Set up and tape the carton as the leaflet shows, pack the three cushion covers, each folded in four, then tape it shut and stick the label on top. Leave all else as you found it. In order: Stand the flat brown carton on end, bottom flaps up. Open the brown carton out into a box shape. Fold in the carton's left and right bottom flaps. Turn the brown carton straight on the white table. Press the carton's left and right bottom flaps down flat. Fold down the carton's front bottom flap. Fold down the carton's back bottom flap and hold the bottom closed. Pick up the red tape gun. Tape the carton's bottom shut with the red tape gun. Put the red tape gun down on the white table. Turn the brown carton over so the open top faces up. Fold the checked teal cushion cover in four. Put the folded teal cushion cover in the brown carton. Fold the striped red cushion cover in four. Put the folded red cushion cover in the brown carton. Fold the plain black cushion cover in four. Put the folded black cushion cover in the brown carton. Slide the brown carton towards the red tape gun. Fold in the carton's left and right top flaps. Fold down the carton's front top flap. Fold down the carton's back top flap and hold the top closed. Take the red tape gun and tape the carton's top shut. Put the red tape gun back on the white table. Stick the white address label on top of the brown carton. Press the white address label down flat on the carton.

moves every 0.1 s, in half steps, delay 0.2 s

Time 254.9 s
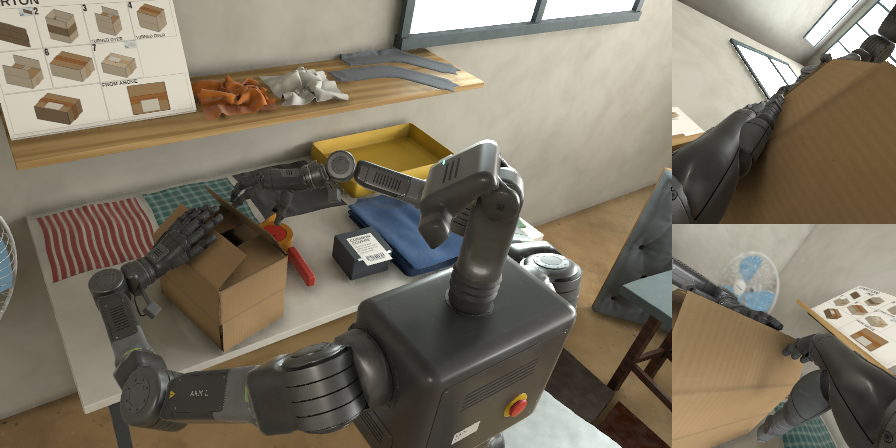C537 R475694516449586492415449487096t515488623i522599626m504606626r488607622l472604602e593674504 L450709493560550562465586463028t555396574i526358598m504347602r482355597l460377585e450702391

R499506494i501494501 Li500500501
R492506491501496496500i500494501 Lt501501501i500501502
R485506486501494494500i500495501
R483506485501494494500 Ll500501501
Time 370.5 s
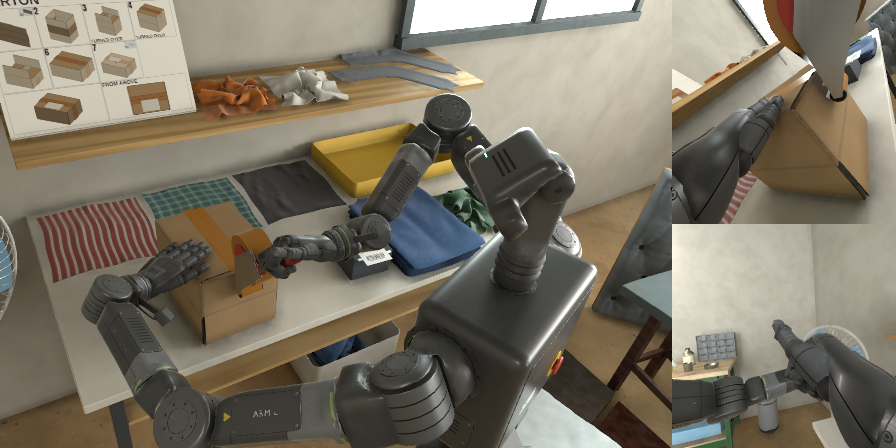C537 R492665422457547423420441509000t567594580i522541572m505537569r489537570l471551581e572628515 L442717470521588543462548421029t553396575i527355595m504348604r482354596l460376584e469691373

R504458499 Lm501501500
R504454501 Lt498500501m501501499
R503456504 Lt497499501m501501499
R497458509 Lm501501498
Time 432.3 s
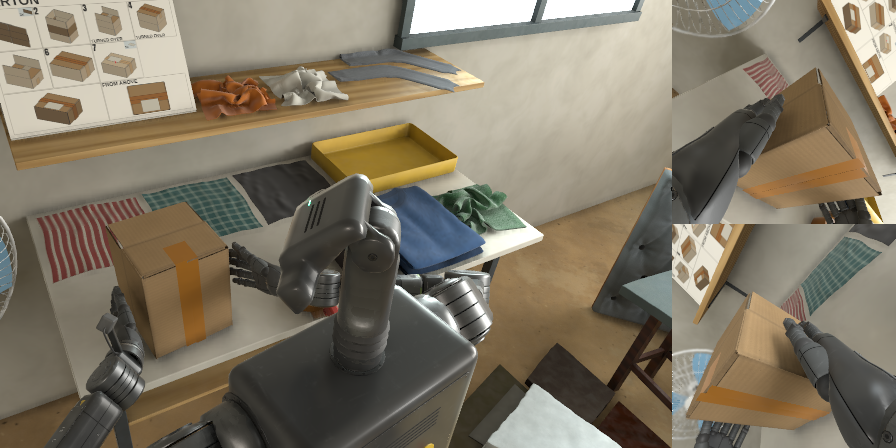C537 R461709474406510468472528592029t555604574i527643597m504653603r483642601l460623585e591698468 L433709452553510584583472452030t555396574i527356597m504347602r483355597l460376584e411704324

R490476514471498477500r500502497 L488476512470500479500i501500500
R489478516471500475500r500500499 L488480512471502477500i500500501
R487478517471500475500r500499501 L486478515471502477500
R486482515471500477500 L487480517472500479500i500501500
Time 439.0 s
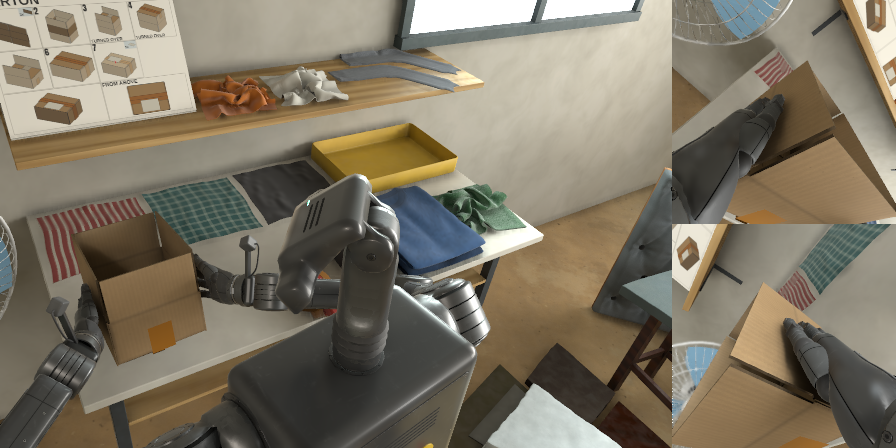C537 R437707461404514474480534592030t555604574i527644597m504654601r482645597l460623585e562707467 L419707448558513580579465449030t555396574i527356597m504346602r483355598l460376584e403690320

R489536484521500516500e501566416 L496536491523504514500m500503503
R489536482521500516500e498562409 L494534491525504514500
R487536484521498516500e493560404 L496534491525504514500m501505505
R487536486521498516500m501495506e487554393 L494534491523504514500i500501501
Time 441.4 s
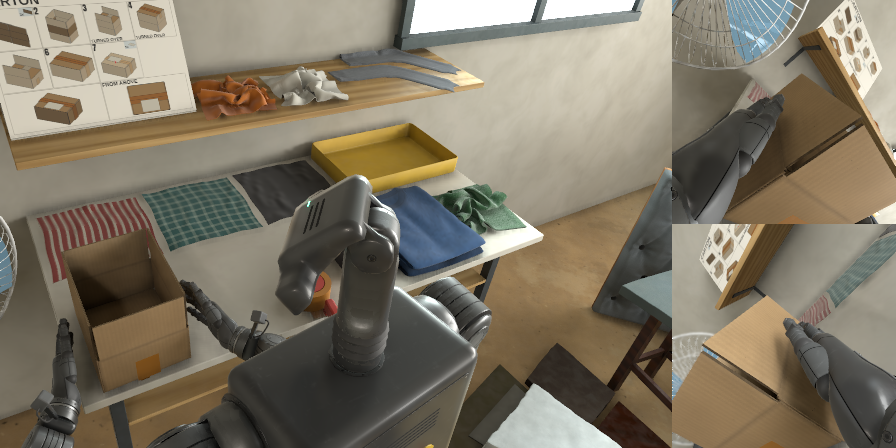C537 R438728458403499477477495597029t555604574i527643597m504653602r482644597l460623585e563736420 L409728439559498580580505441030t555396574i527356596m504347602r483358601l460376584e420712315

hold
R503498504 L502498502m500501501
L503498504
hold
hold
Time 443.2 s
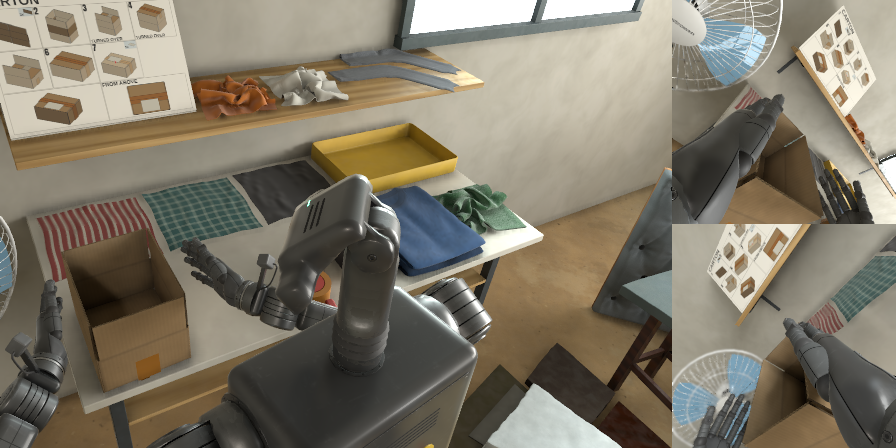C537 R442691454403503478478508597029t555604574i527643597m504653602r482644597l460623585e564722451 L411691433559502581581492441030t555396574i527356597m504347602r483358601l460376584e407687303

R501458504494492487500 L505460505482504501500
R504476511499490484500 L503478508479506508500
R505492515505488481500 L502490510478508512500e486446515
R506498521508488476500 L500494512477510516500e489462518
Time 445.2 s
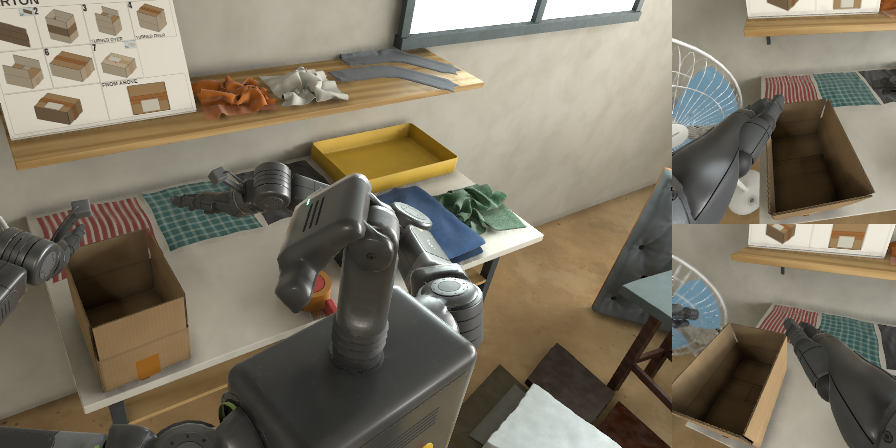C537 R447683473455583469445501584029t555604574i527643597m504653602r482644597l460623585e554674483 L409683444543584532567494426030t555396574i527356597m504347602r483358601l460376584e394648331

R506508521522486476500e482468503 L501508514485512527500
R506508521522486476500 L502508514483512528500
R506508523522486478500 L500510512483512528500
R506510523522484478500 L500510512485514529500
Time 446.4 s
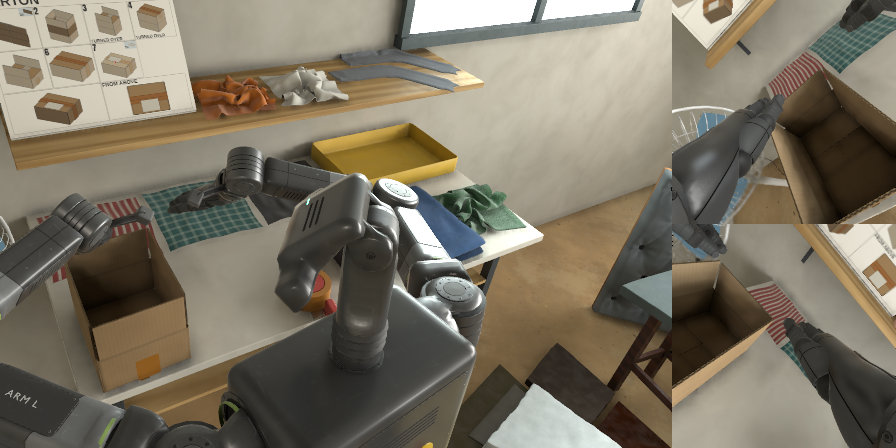C537 R451689487500600500424500565029t555604574i527643597m504653602r482644597l460623585e546662484 L406690450500600500549500413030t555396574i527356597m504347602r483358601l460376584e397640352

hold
R502498498 L502498498
R501498496
hold
L502496498
hold
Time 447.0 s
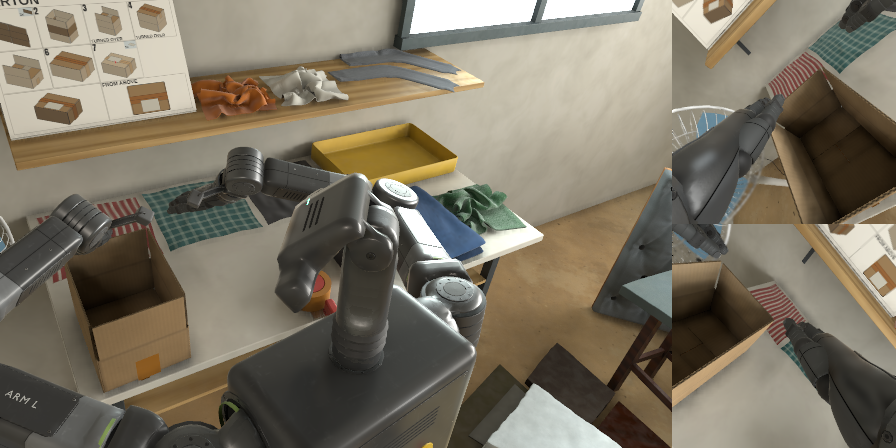C537 R451690487500600500424500565029t555604574i527643597m504653602r482644597l460623585e546662484 L406690450500600500549500413030t555396574i527356597m504347602r483358601l460376584e397640351

hold
Lt501500500i499501501r499499499
Lt515512507i498507508m500504504r500499499
Lt523539524i497514514m500515513r501505505l501502503
Lt508568541i496529522m500529519r503519514l504507509
Lt469586542i496529519m500538517r504525517l508514514
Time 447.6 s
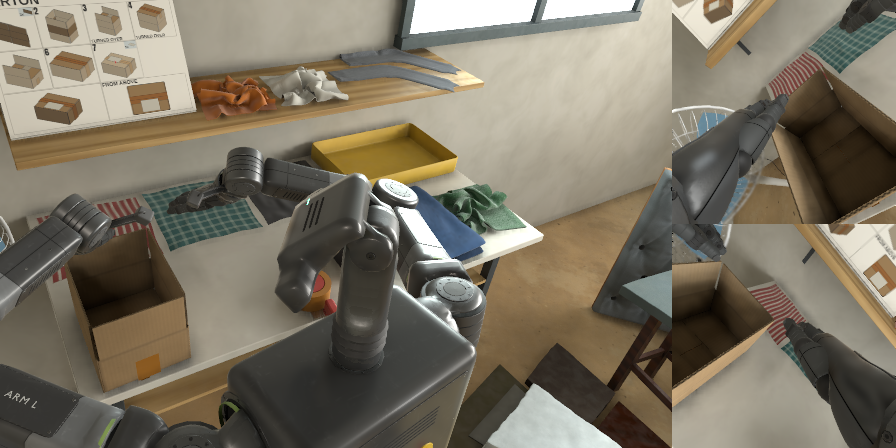C537 R451690487500600500424500565029t555604574i527643597m504653602r482644597l460623585e546662484 L406689450500600500549500413038t570410584i525363605m504353608r483358602l460376584e397640351

Lt441578525m500529510r503523513l510515513
Lt450547507i499510504m500516503r502516507l507509507
Lt474522497r501511503
Lt491508498l501503502
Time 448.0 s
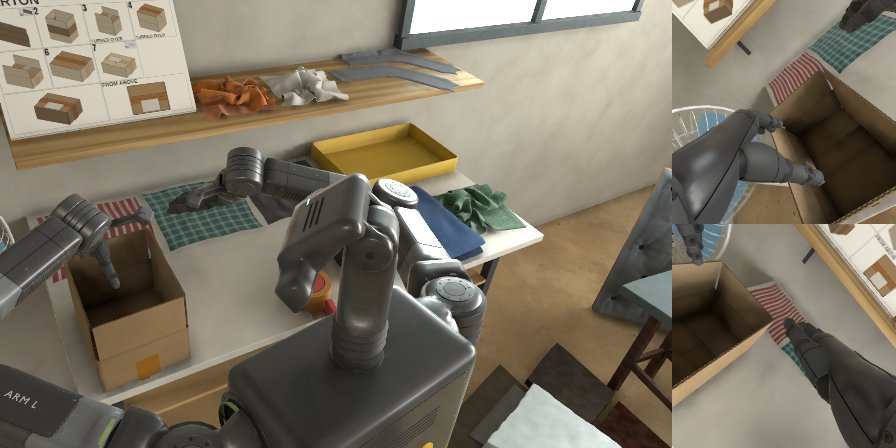C537 R451690487500600500424500565029t555604574i527643597m504653602r482644597l460623585e546662484 L406689450500600500549500413096t525505625i521393624m504392625r487388620l470392600e397640351

Ll501503502
Ll502503502
Rt501499500l499501498 Lt499500500l501502502
Rt514488507i499494507m500496504r500500501
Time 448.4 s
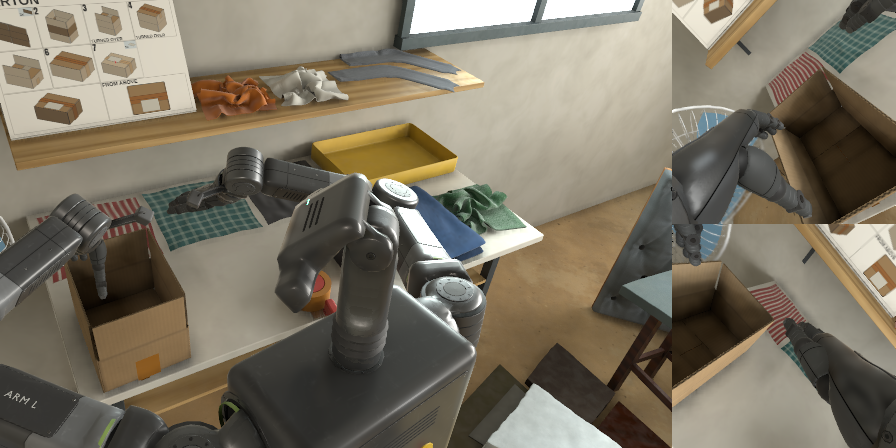C537 R451690487500600500424500565029t555604574i527643597m504653602r482644597l460623585e546662484 L406689450500600500549500413096t516512623i521394624m504393625r488393621l471395602e397640351

Rt523461524i497483516m500484513r501493508l501500500 Ll500499500
Rt509433541i496475521m500473519r503485514l504495506
Rt470414542i496475517m500464517r504472519l508489511
Rt441422525m500474510r504471516l509487511
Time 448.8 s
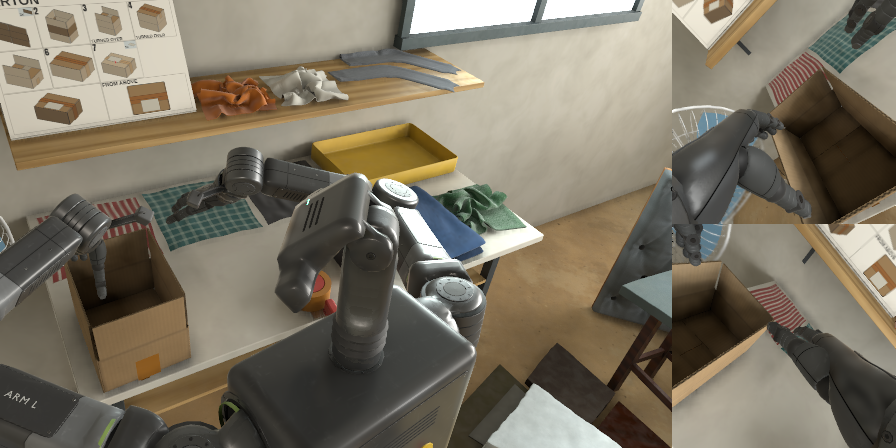C537 R451690487500600500424500565050t577567599i524627613m504637615r484637605l462621589e546662484 L406689450500600500549500413096t515512623i521394624m504393625r488393621l472396602e397640351

Rt450451507i499488506m500484504r502479509l506491507
Rt474477497m500492501l503496503
Rt490492497l501497502
Rl501497502 B501499500
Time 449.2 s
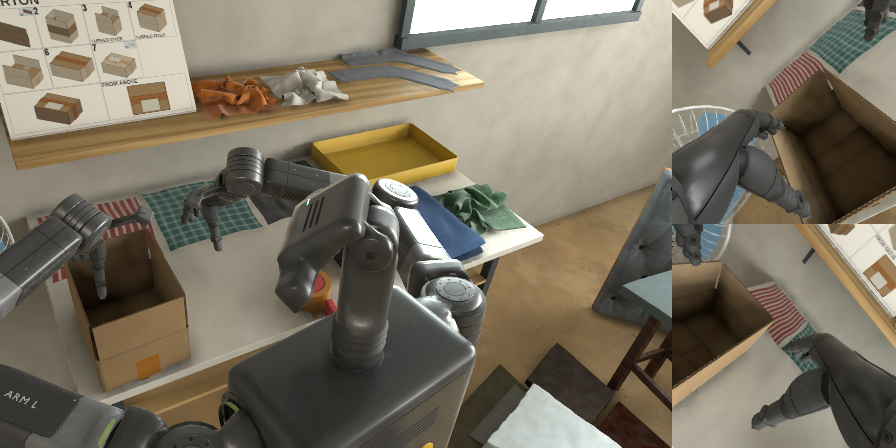C537 R451690487500600500424500565096t521492625i521608623m504609625r487608621l470608599e546662484 L406689450500600500549500413096t515512623i521394624m504393625r488393621l472395602e397640351

Rt498499500l502497502 B506493497
Rl502497502 B513482492
Rl501498501 L505500505 B521471487
Rl500501500 B528462484
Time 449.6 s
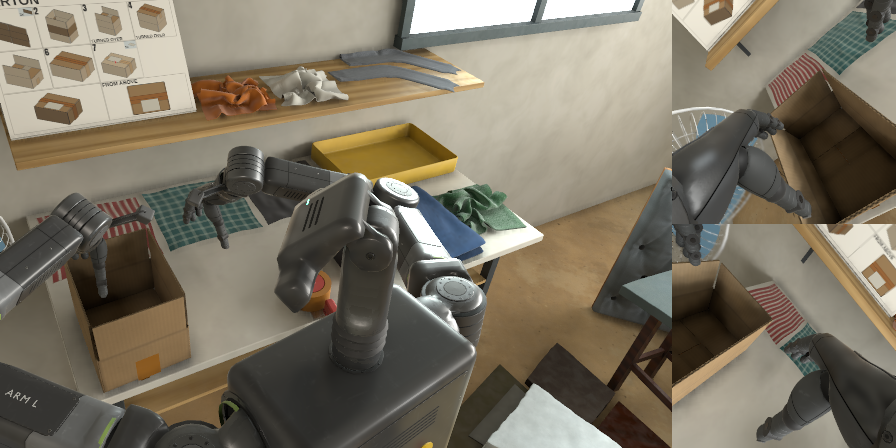C537 R452689488500600501424500565096t515487623i522606624m504606625r487607621l472605602e546662485 L407689452500600501548501412096t515512623i521394624m504393625r488393621l472395602e398640353

B532455481
Rl500501500 B535451480
B535451480
L499496492 B534453480
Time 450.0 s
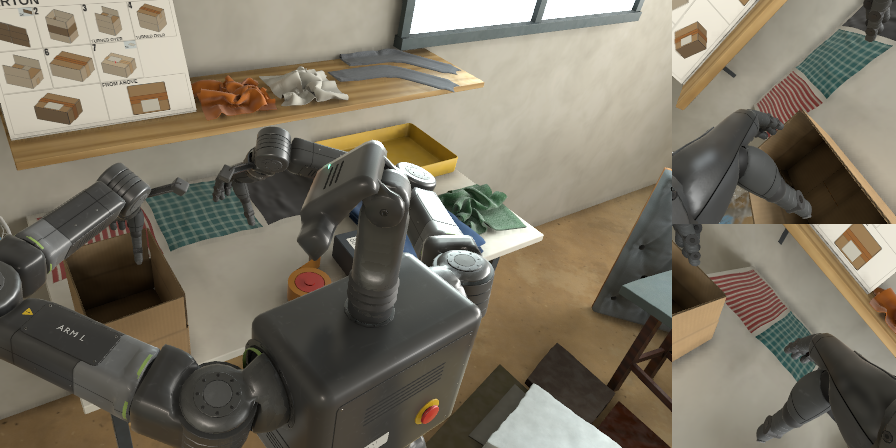C537 R465690514500600500428500569096t515487623i522606624m504606625r487607621l472605602e558662502 L418690480500600500544500410096t515512623i521394624m504393625r488393621l472395602e403640378

B531457481
B526465484
B519474489
B511485494
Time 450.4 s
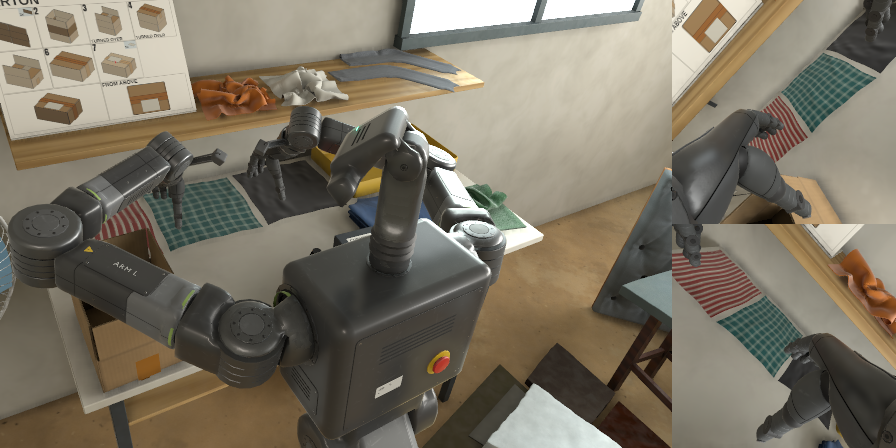C537 R482690543500600500432500574096t515487623i522606624m504606625r487607621l472603603e575662528 L433690512500600500538500407096t515512623i521394624m504393625r488393621l472395602e412640414

hold
hold
hold
hold
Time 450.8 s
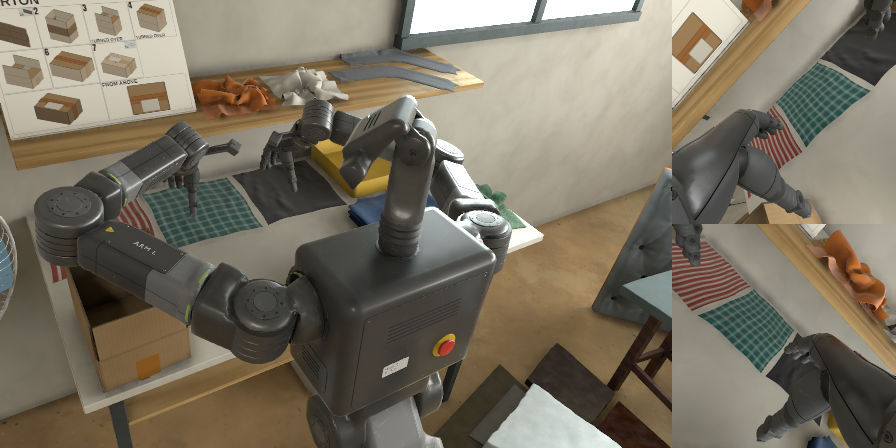C537 R485690548500600500433500574096t515487623i522606624m504606625r487607621l472603603e578662532 L436689517500600500537500407096t515512623i521394624m504393625r488393621l472395602e413640420

hold
hold
hold
hold
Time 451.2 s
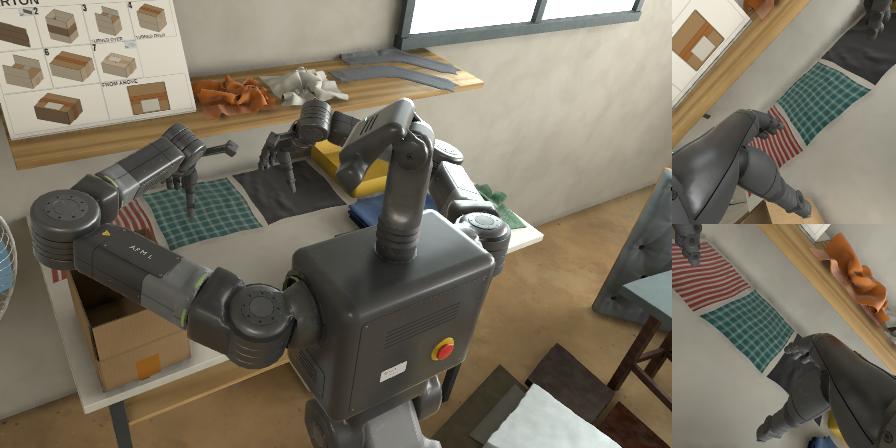C537 R484690548500600500433500574096t515487623i522606624m504606625r487607621l472603603e578662532 L435690517500600500537500407096t515512623i521394624m504393625r488393621l472395602e413640420

hold
hold
hold
hold
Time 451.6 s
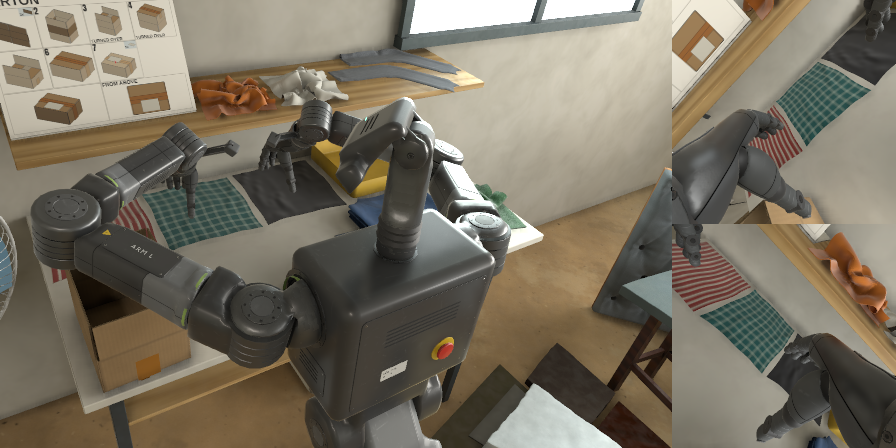C537 R484689547500600500433500574096t515487623i522606624m504606625r487607621l472603603e578662532 L435689516500600500537500407096t515512623i521394624m504393625r488393621l472395602e413640420

hold
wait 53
R499508504t500509502i499492502m500496500r500495500l500497502 L499508504t500497501i500509502m500504500r500505500l500503502
R494520511t500514502i499486502m500491500r500490500l500493504 L494520513500502500500t500491501i500515501m500510500r500510500l500507504
R489534518500498500500t500515501i500485501m500488500r500487500l500491505 L489532520t500489501i500515501m500513500r500513500l500508504
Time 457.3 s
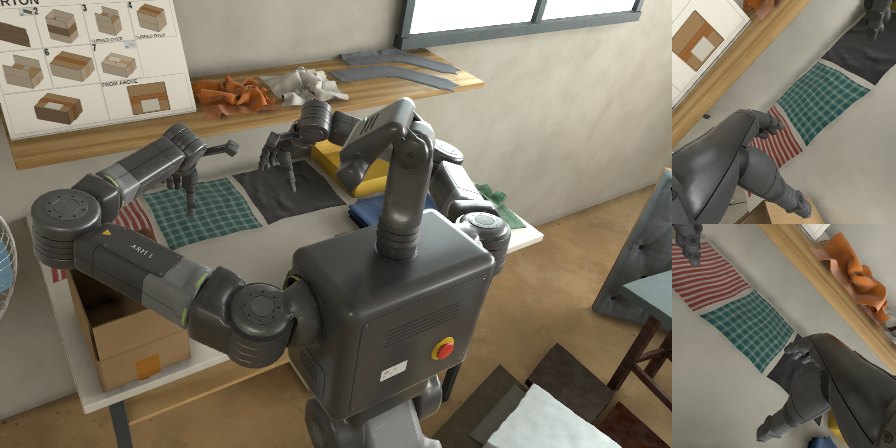C537 R484690547500600500433500574096t515487623i522606624m504606625r487607621l472603603e578662532 L435690516500600500537500407096t515512623i521394624m504393625r488393621l472395602e413640420

R484540525t500511500i500490500m500488500r500487500l500491504 L489542526500502500500t500488500i500512500m500513500r500513500l501509504
R483544528500498500500t500509499i500491499m500488500r500487500l500490503 L487546529t500488500i500512500m500512500r500513500l501508503
R484546525t500511500i500490500m500488500r500487500l500488501 L485546527500502502500t500488500i500512500m500512500r500513500l500508503
R486546525500498502500t500512500i500489500m500488500r500488500l500488500 L487544527t500487500i500512500m499512500r500512500l500511502
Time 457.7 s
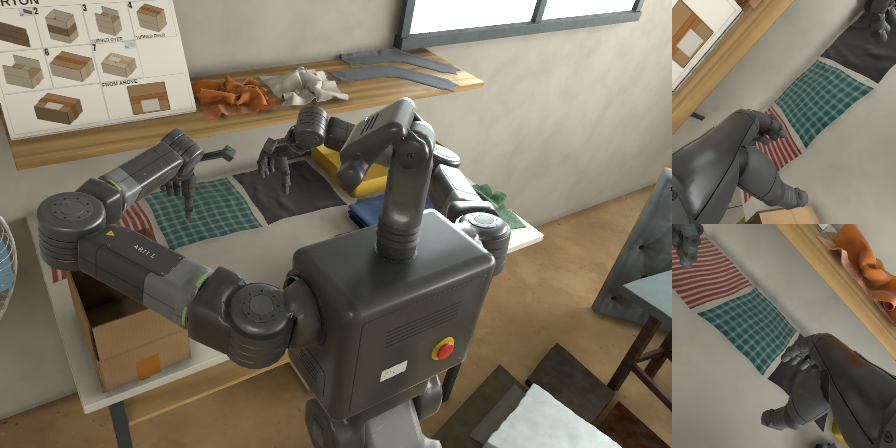C537 R482696551500600500432500574072t515504625i521589626m504593625r487592621l473593608e576665531 L433696521500600500536500407076t515500624i521412625m504407625r488408621l472404607e414644423

R486544525t500511500i500489500m499488500r500489500l500490500 L487544527502502500500t500489500i500505500m499512500r500510500l500514501
R485544527t500503500i500495500m499495500r500495500l500495500 L485546529502502500500t500490500i500504500m500505500r500505500e511522526
R482546526500498500500t500502500i500496500m500495500r500497500l500497500 L485546527500502500500t500498500m500504500r500503500l500502499
R482548526m500499500 L487544529t500497500l500502499
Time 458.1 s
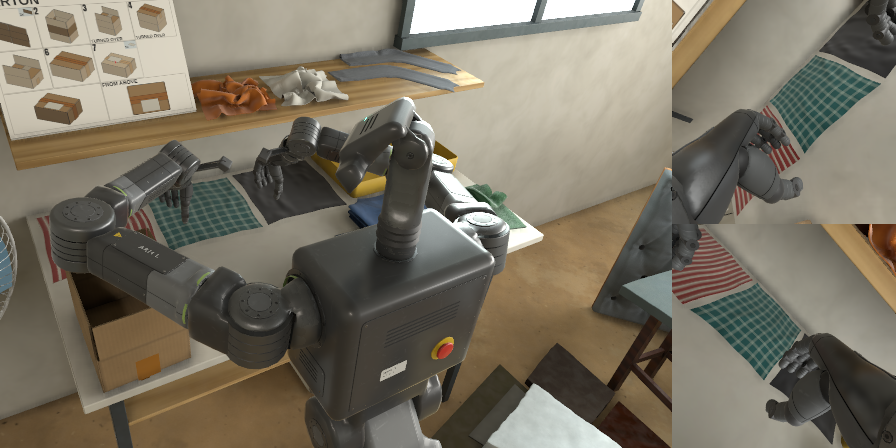C537 R478706557500600500432500573044t515518625i521576626m504578625r487576621l472578609e573670530 L430706527500600500535500406045t515485624i521426625m504423625r488424621l473419610e416650428

R485546527t500511498i500493499m500496499e478512492 L487546527i500502500l500502500
R484546525t500502500i500499500m500499500 L487544527t500490498i500505499m500503499
R484544525i500502500m500499500 L485546527t500499500i500499500m500501500
R486546523 L485546527i500498500
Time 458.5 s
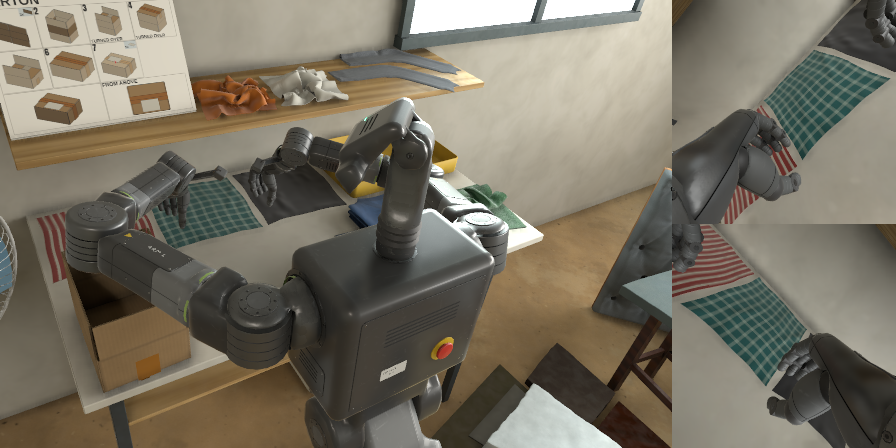C537 R474717563501600499431501572035t515522624i521571625m504573625r487573621l472575609e569674529 L426717534501600499534499406037t515480624i521428625m504427625r488427621l473424609e418655434

R486544525 L487544527
R485544527 L487544527
R482546526 L487546527
R484548525 L485546527
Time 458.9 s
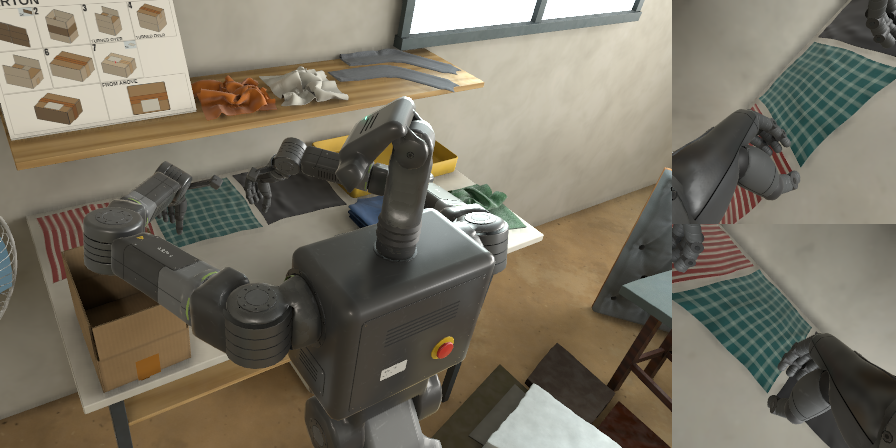C537 R471727569500600499431501572036t515522625i521572625m504573625r487573621l472575609e563677526 L423727540501600499534499406035t515478624i521428625m504428625r488427621l472425609e423661440

R486544523 L486544525
R489534518 L489536518
R492524512 L494526513
R497510507 L497510507
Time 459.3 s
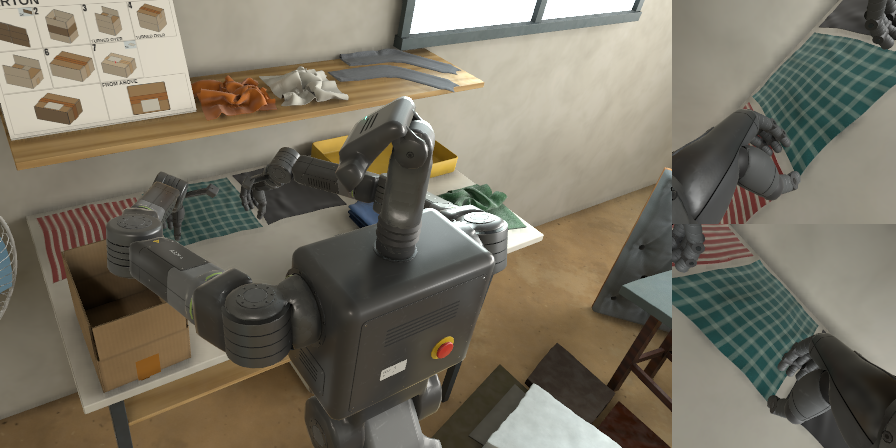C537 R466739575500600499431501572036t515521625i521573625m504573625r487573621l472575609e553681521 L419739546501600499534499406036t515478624i521428625m504428625r488427621l472425609e431670448

R500502500
hold
hold
hold
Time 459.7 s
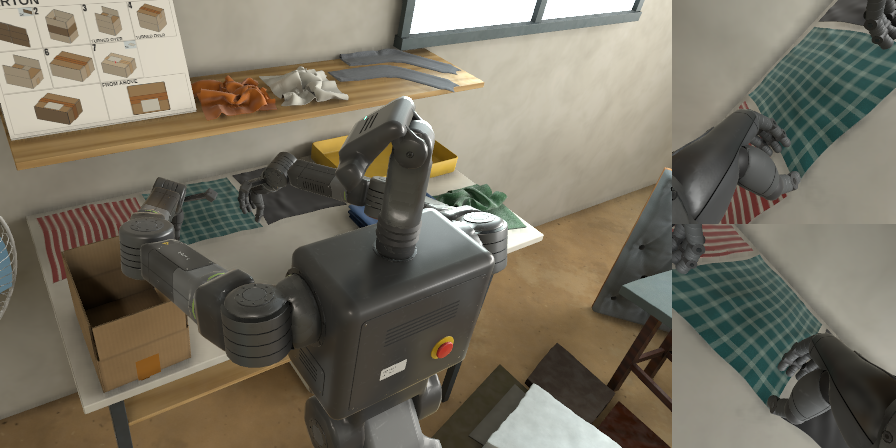C537 R465741577500600499431500572036t515521625i521573625m504573625r487573621l472575609e550681520 L418741548501600500534500406036t515478624i521428625m504428625r488427621l472425609e433672449

hold
hold
R504496499
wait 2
R502496498
hold
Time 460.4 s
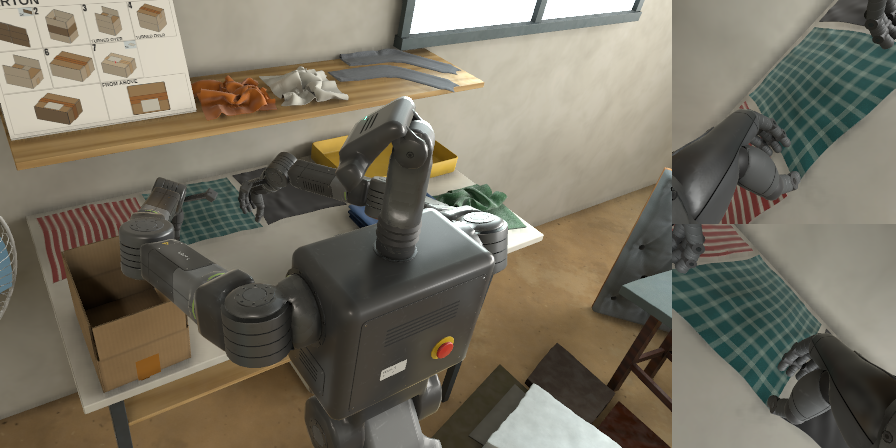C537 R466741577500600500431500572036t515521625i521573625m504573625r487573621l472575609e551681520 L418741548500600500534500406036t515478624i521428625m504428625r488427621l472425609e433672449

R502502498 L502502498
R502510498 L502510498
R502518498 L504518497
R502518498 L502520498
R502518498 L502520498
R502518498 L504518497
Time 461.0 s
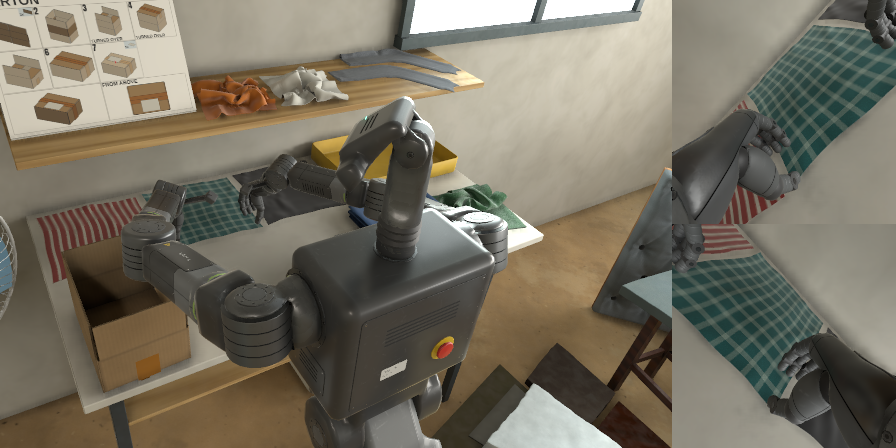C537 R466744577500600500431500572036t515521625i521573625m504573625r487573621l472575609e550682520 L418744548500600500534500406036t515478624i521428625m504428625r488427621l472425609e434673450

R504514497 L504512497
L502504498
hold
Lm500499501
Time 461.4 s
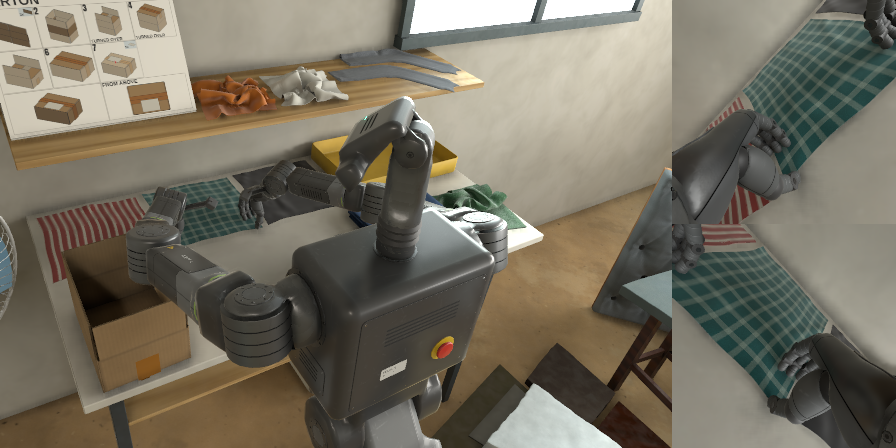C537 R466747577500600500431500572036t515521625i521573625m504572625r487573621l472575609e548684518 L418748548500600500534500406035t515478624i521428625m504428625r488427621l472425609e435676450

Li500499501
Rt500505500i500495500m500495500r500495500l500495500 Lt500495500i500504501m500504501r500505500l500504500
Li500504500
Rt500505500i500495500m500495500r500495500l500495500 Lt500495500i500506500m500505500r500505500l500504500
Rt500505500i500495500m500495500r500495500l500495500 Lt500495500i500507500m500506500r500505500l500505500
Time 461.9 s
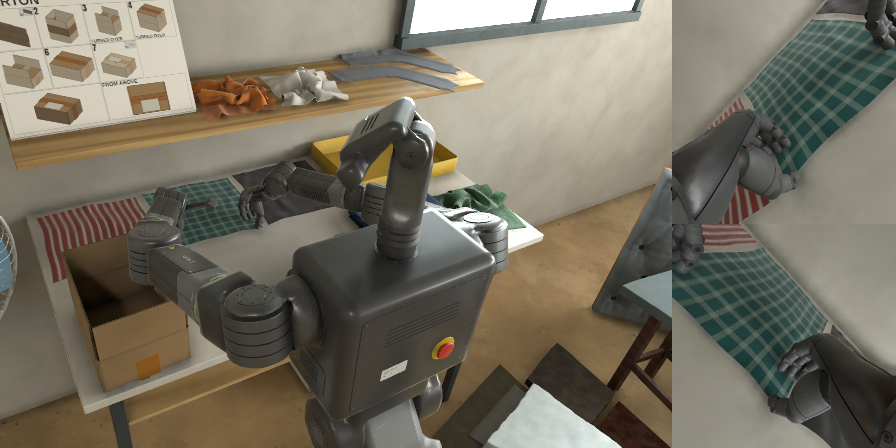C537 R466747577500600500431500572032t515524625i521570625m504570625r487570621l472572609e548684518 L418747548500600501534500406031t515476624i521430626m504430626r488430621l472427609e436676450

Rt500505500i500495500m500495500r500495500l500495500 Lm500505500r500505500l500505500
Rt500505500i500494500m500495500r500495500l500495500 Lt500495500i500507500m500505500r500505500l500505500
Rt500505500i500494500m500495500r500495500l500495500 Lt500496500i500507499m500505500r500505500l500506500
Rt500505500i500493500m500495500r500495500l500495500 Lt500495500i500508499m500505500r500505500l500506500
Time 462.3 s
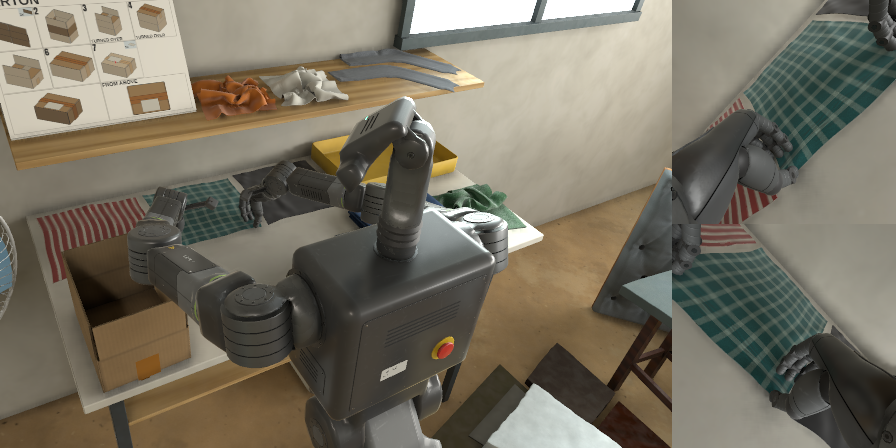C537 R465747577500600500431500572019t515530625i521565626m504563625r487563621l472565609e548684518 L418747548500600501534501406018t515470625i521437626m504437625r488437621l472434609e436676450

Rt500506499i500493499m500495500r500495500l500495500 Lt500495500i500508500m500506500r500505500l500506500
Rt500506499i500492499m500495500r500495500l501495500 Lt499494500i500505500m500503500r500505500l500506500
Rt499505500i500492499m500495500r500495500l501495500 Lt499494499i500507499m500501499r500505500l500506500
Rt499504500m500495500r500495500l500495500 Lt499494499i500507498r500505500l501506500
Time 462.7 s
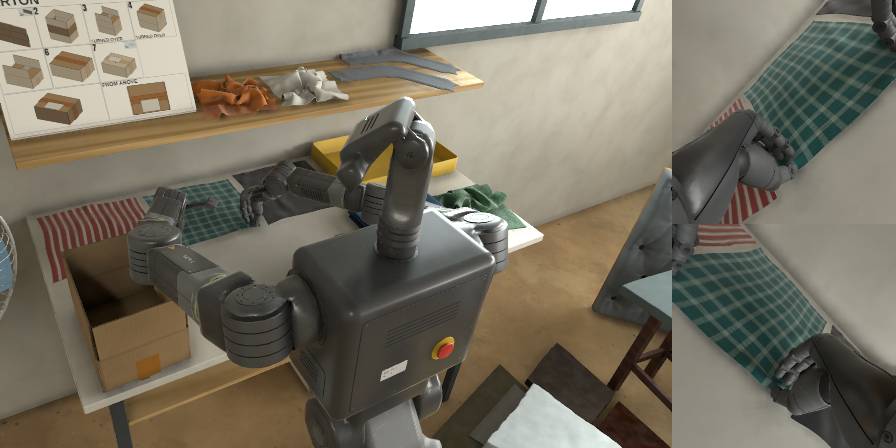C537 R466747577500600500431500572008t516535624i521559626m504557625r487557622l472558609e548684518 L418747548500600501534500406007t516465625i521446626m504441626r488443622l472442610e436676451

Rt499505500i500492499m500495500r500495500l500495500 Lt499494500r500505500l501506500
Rt499506500i499493499m500495500r500495500l500495500 Li499502500r500505500l500506500
Rt500504499i499493498m500494499r500495500l500495500 Lt501485495i498509497m500505499r500504500l500502499
Rt500512496i499493497m500497498 L499504496t503471486i497518493m501509497r500503500l500501499
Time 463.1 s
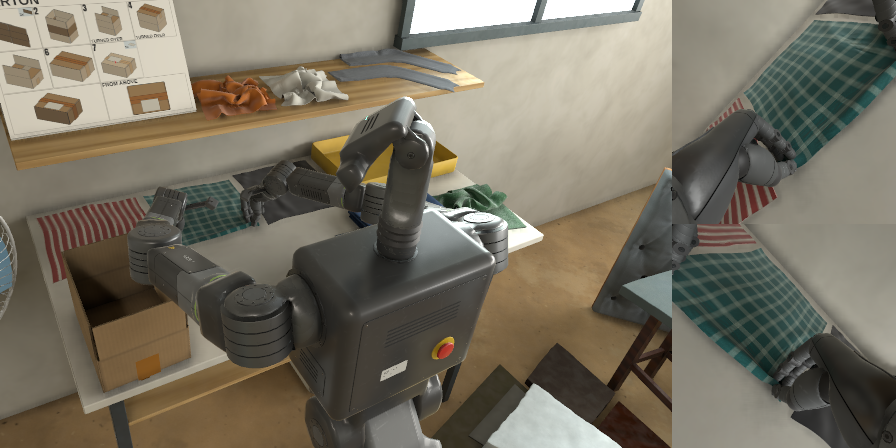C537 R466747577500600500431500572001t515537626i522554626m504552626r487550622l472552609e548684518 L418747548500600500534500406003t516462626i522448626m504441625r488449622l472449610e436676451

R502504500t502527489i499485494m501494496 Lt505461477i497525488m501512495r500502500l500501500
Rt504540480i498478490m501491495 Lm501509496
Rt505542477i496476489m501490495 Lt505467480
Ri496476488
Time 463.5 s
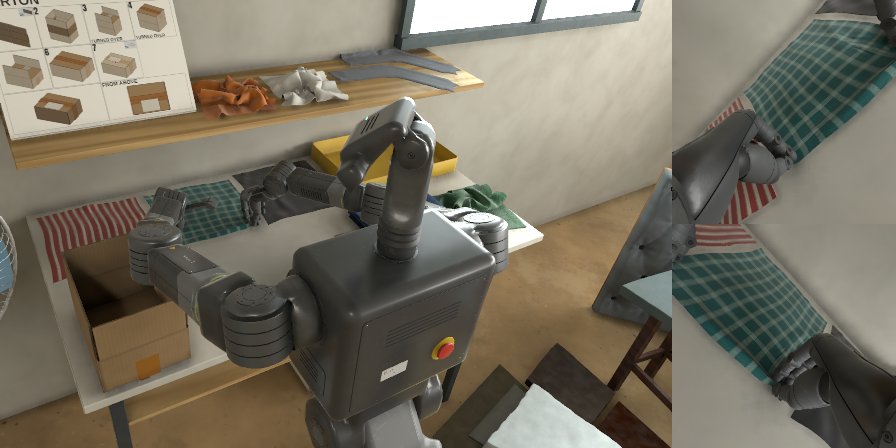C537 R465747577500600500431500572000t515539625i523553626m504549625r487547622l472549609e548684518 L418748548500600500534500406000t514454623i522453624m504445624r488452622l472451609e436676451

Rt506541477i497475488
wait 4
Lm500511495
hold
Lt508469482
hold
hold
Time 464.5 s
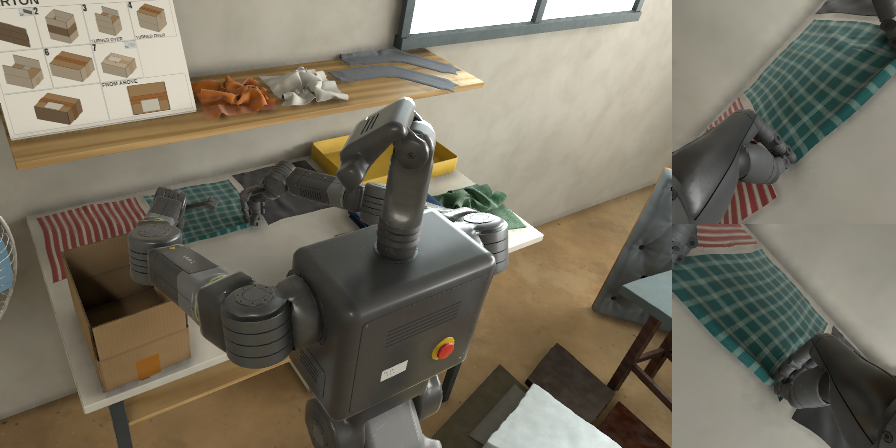C537 R465747577500600500431500572000t513540625i521553626m502549625r487547622l472549609e548684518 L418747548500600500534500406000t511451621i521455624m503444625r488453622l472452609e436676451

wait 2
Lt508472483
hold
R506498499 L499498494
R508488499 L501488494e491486496
R508480497 L503480493
R507474495t508536479i497474488 L505474493m502512494
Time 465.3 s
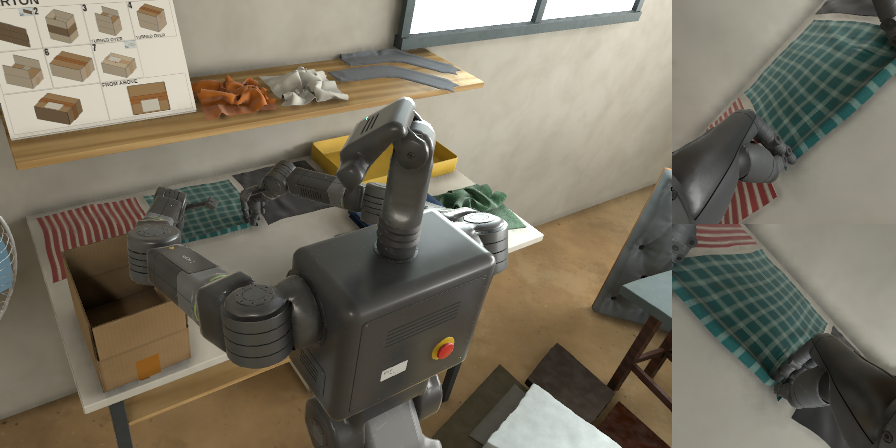C537 R465747576500600500431500572000t512544624i521554627m503546623r487547622l472549609e548684518 L418747548500600500534500406000t511449620i521456623m503443626r488453622l472452609e435676450

R507472495 L504472491
R505472493 L503472491
R503472493i496473487m502493496e508484511 L503474493
R503474493e508484509 L503474495
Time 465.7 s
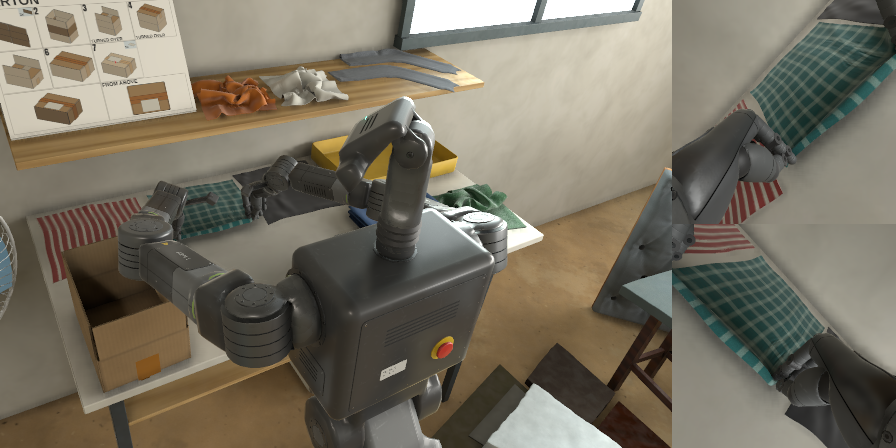C537 R466742576500600500431500572000t513546623i523554627m503545623r487547622l472549609e552683520 L419743547500600500534500406000t512448620i521456623m503443626r488453622l472452609e432672449

R505480495 L503480495
R504488497
L503496495
hold
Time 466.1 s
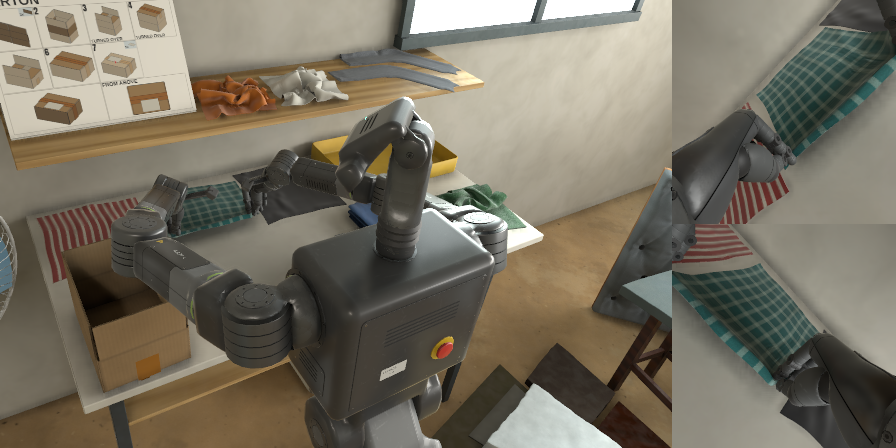C537 R467738575500600500431500572000t513546623i522554627m503546623r487547622l472549609e554680522 L419738546500600500534500406000t512448620i521457623m504443625r488453622l472452609e430669447

hold
hold
hold
hold
hold
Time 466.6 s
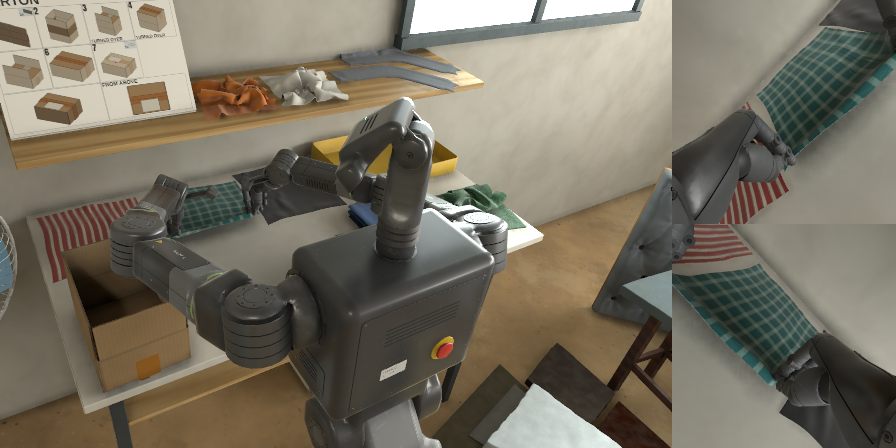C537 R467738575500600500431500572000t513546623i522554627m503546623r487547622l472549609e554680522 L419738546500600500534500406000t512448620i521458623m504443625r488453622l472452609e430669447

Lt508476485
hold
hold
L504498501i498511493r500496500l499495500
L509500503t506488493i500499500m501504497r500492500l499493501
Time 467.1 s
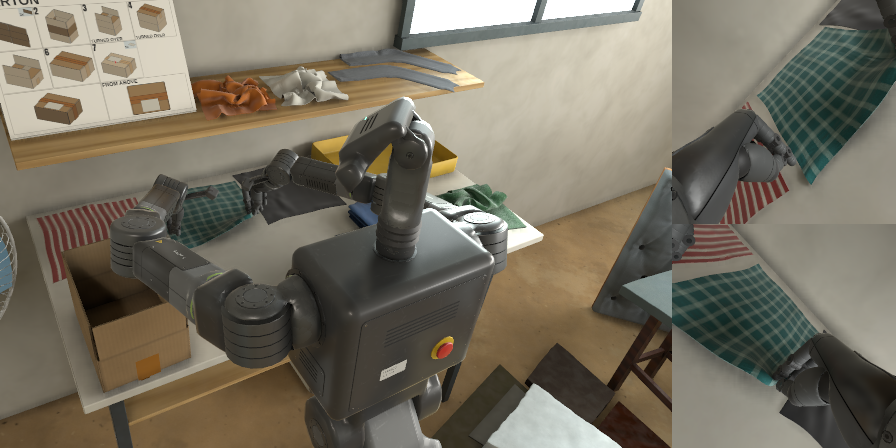C537 R467738575500600500431500572000t513546623i522554627m503546623r487547622l472549609e554680522 L419738546500600500534500406000t511447620i520458622m504443626r488453622l472452609e430669447

L511502504t504516503i502478505m500488500r499480502l498479502
L509500504t502540506i501462504m500476500r500472501l500471501
L507500503t501539506i502460503r500473499l501476499
L507500503t502530502i499481499m500486499
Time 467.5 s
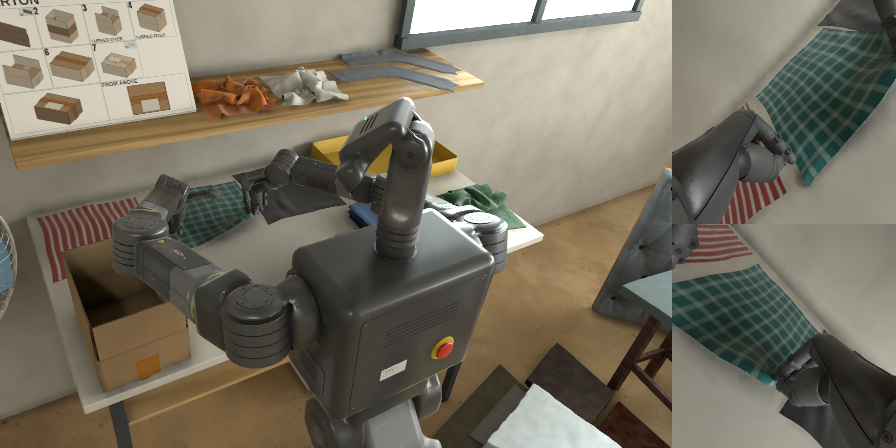C537 R467738575500600500431500572000t513546623i522554627m503546623r487547622l472549609e554680522 L420739547500600500534500406000t511450619i521450624m504436625r487438623l470436611e431669448

L509502503i499493499m500495500l502493498
L509500503m500498500
L509500503
L509500504l500499500
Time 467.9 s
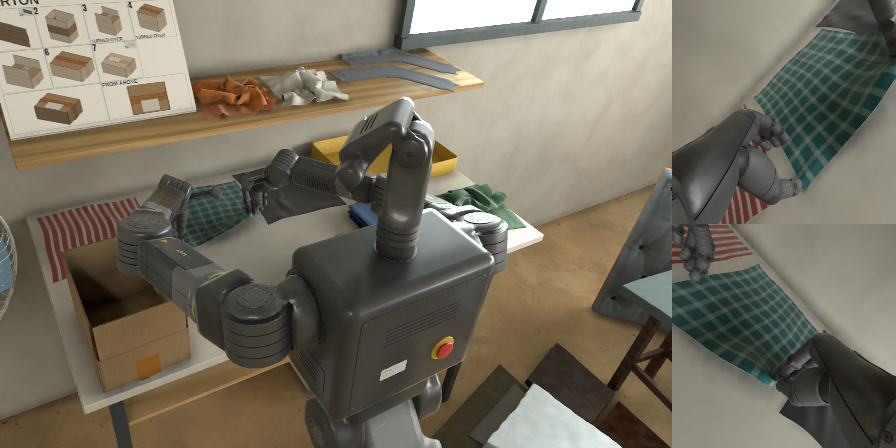C537 R467738575500600500431500572000t513546623i522554627m503546623r487547622l472549609e554680522 L422740548500600500534500406056t514489624i521419626m504417625r487416621l472416609e432670449

L509502504
L509502503
L509502503
L509500503
